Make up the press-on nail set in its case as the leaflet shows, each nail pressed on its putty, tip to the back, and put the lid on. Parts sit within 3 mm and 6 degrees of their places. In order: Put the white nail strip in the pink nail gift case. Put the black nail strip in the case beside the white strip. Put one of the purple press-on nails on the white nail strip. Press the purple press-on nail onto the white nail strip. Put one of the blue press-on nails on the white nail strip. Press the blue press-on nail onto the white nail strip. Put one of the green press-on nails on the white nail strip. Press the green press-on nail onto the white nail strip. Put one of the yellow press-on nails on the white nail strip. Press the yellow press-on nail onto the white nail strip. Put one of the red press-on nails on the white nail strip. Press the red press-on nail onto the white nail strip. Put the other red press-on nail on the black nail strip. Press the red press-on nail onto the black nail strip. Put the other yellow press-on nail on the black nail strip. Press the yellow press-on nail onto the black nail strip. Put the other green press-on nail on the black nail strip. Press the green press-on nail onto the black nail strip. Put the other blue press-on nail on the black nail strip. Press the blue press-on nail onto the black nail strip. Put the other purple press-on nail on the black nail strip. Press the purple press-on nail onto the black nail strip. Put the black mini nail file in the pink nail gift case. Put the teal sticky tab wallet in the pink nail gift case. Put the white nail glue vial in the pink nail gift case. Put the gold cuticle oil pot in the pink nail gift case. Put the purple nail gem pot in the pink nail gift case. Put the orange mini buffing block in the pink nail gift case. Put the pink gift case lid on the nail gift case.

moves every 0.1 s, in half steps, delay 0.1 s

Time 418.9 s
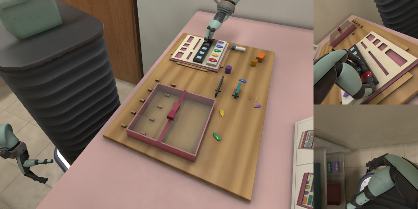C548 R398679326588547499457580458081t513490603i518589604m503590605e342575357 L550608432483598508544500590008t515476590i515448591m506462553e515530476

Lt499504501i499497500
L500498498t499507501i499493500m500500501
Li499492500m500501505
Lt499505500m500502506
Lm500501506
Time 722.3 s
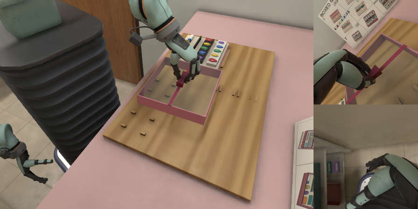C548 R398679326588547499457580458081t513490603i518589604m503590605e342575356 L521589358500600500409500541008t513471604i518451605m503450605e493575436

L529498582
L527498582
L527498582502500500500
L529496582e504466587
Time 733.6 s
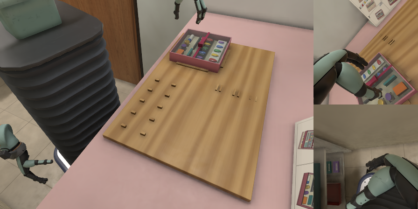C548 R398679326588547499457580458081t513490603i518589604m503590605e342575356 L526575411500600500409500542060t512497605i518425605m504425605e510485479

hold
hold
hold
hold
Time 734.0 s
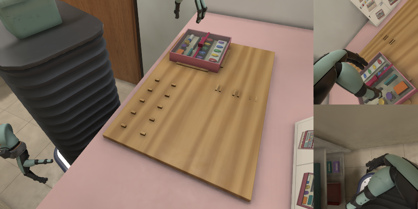C548 R398679326588547499457580458081t513490603i518589604m503590605e342575356 L526575411500600500409500542060t512497605i518425605m504425605e510485480

hold
hold
hold
hold
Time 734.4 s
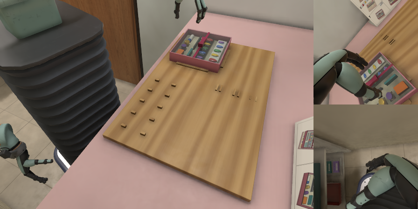C548 R398679326588547499457580458081t513490603i518589604m503590605e342575356 L526575412500600500409500542060t512497605i518425605m504425605e510485480

hold
hold
hold
hold
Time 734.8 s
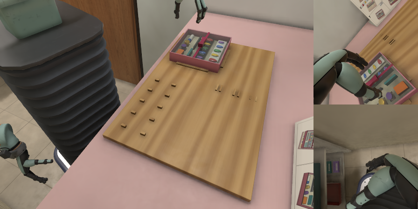C548 R398679326588547499457580458081t513490603i518589604m503590605e342575356 L526575412500600500409500542060t512497605i518425605m504425605e510485480

hold
hold
hold
hold
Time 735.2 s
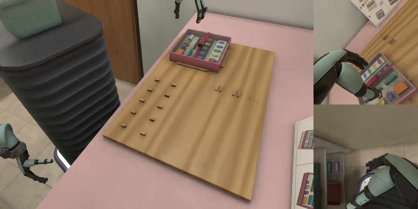C548 R398679326588547499457580458081t513490603i518589604m503590605e342575356 L526575412500600500409500542060t512497605i518425605m504425605e510485480

done
